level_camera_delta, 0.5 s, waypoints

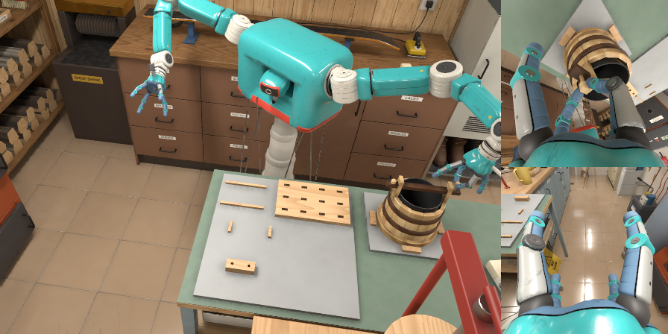R -333 882 1253, -10 35 -93, -68 66 32, 126, tips 0 -73 123, 73 0 123, 0 73 123, -73 0 123. L 671 837 849, -26 96 2, -14 -2 -99, 9, tips 0 12 122, 75 0 122, 0 -10 121, -75 0 122. Base. Camera 1060, 3 69 73, 100 -5 0

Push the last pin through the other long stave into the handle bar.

R499500500499500500500t500501500i500500500m500500500r500500500 L500503500500500500491t500488493i501500500m500518489r500500500 B500500500
